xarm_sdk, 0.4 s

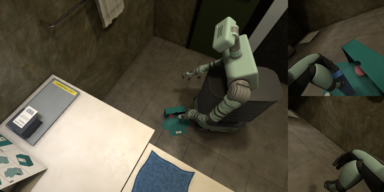R 348 -293 273, 23 21 -95, 95 -26 17, 40, tips 12 13 104, 18 66 105, 4 66 105. L 399 109 170, -1 -30 -95, -96 -27 10, 10, tips 13 -27 104, 18 -49 105, 3 -50 105. Base. Camera 666 782 1757, 6 -49 -87, -100 -9 -2
right.set_servo_cartesian([347.8, -293.3, 273.1, 169.7, -15.1, 77.3])
right.set_gripper_position(425)
right.move_thumb(12.2, 12.9, 104.0)
right.move_index(17.9, 65.7, 105.4)
right.move_middle(3.7, 65.8, 105.4)
left.set_servo_cartesian([399.3, 108.6, 170.4, 174.1, -16.6, -72.5])
left.set_gripper_position(101)
left.move_thumb(12.8, -27.3, 104.3)
left.move_index(17.5, -48.9, 105.4)
left.move_middle(3.1, -49.9, 104.8)
base.move(0.0, 0.0, 0.0)

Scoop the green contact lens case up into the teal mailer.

right.set_servo_cartesian([347.7, -292.3, 274.6, 169.6, -14.9, 77.3])
right.set_gripper_position(427)
right.move_thumb(12.3, 12.7, 104.0)
right.move_middle(3.5, 66.1, 105.4)
left.set_servo_cartesian([399.2, 109.3, 170.3, 174.0, -16.9, -72.5])
left.set_gripper_position(0)
left.move_thumb(14.7, -49.0, 95.5)
left.move_index(16.6, -35.5, 100.3)
left.move_middle(3.9, -42.0, 100.9)
base.move(-0.1, 1.5, 0.0)
